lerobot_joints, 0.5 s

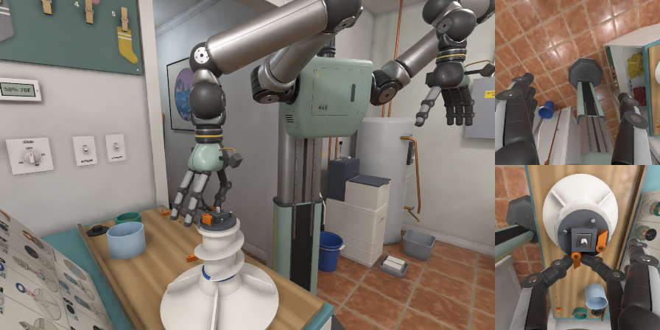R joints 111 -7 108 124 66 9 -149, 346 -477 227, 0 0 -100, 55 -84 0, 10, tips 0 -16 145, 23 82 144, 0 12 147, -23 84 143. L joints 144 37 -115 131 -69 38 -88, 382 153 412, 0 0 -100, 0 -100 0, 126, tips 0 76 145, 23 -74 147, 0 -74 147, -23 -74 147. Torso joints 919. Base. Camera 856 -541 425, -94 28 -20, 28 96 -1
{"right_j1.pos": 110.7, "right_j2.pos": -7.3, "right_j3.pos": 108.3, "right_j4.pos": 124.4, "right_j5.pos": 65.9, "right_j6.pos": 8.6, "right_j7.pos": -148.7, "right_grip.pos": 8, "right_thumb_x.pos": 0.0, "right_thumb_y.pos": -15.9, "right_thumb_z.pos": 144.7, "right_index_x.pos": 23.0, "right_index_y.pos": 81.8, "right_index_z.pos": 143.9, "right_middle_x.pos": 0.0, "right_middle_y.pos": 11.6, "right_middle_z.pos": 147.0, "right_ring_x.pos": -23.0, "right_ring_y.pos": 83.7, "right_ring_z.pos": 142.8, "left_j1.pos": 144.4, "left_j2.pos": 36.7, "left_j3.pos": -114.6, "left_j4.pos": 131.3, "left_j5.pos": -69.0, "left_j6.pos": 38.3, "left_j7.pos": -87.6, "left_grip.pos": 100, "left_thumb_x.pos": 0.0, "left_thumb_y.pos": 75.7, "left_thumb_z.pos": 144.9, "left_index_x.pos": 23.0, "left_index_y.pos": -74.0, "left_index_z.pos": 146.6, "left_middle_x.pos": 0.0, "left_middle_y.pos": -74.0, "left_middle_z.pos": 146.5, "left_ring_x.pos": -23.0, "left_ring_y.pos": -74.1, "left_ring_z.pos": 146.5, "t1.pos": 918.8, "forward.pos": 0.0, "left.pos": 0.0, "turn_left.pos": 0.0}

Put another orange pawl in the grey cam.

{"right_j1.pos": 110.6, "right_j2.pos": -7.3, "right_j3.pos": 108.4, "right_j4.pos": 124.3, "right_j5.pos": 65.9, "right_j6.pos": 8.6, "right_j7.pos": -148.6, "right_grip.pos": 23, "right_thumb_x.pos": 0.0, "right_thumb_y.pos": -25.1, "right_thumb_z.pos": 144.8, "right_index_x.pos": 23.0, "right_index_y.pos": 97.9, "right_index_z.pos": 133.3, "right_middle_x.pos": 0.0, "right_middle_y.pos": 22.0, "right_middle_z.pos": 146.6, "right_ring_x.pos": -23.0, "right_ring_y.pos": 97.5, "right_ring_z.pos": 133.1, "left_j1.pos": 144.4, "left_j2.pos": 36.7, "left_j3.pos": -114.6, "left_j4.pos": 131.3, "left_j5.pos": -69.0, "left_j6.pos": 38.3, "left_j7.pos": -87.6, "left_grip.pos": 100, "left_thumb_x.pos": 0.0, "left_thumb_y.pos": 75.7, "left_thumb_z.pos": 144.9, "left_index_x.pos": 23.0, "left_index_y.pos": -74.0, "left_index_z.pos": 146.5, "left_middle_x.pos": 0.0, "left_middle_y.pos": -74.0, "left_middle_z.pos": 146.5, "left_ring_x.pos": -23.0, "left_ring_y.pos": -74.1, "left_ring_z.pos": 146.5, "t1.pos": 918.7, "forward.pos": 0.0, "left.pos": 0.0, "turn_left.pos": 0.0}
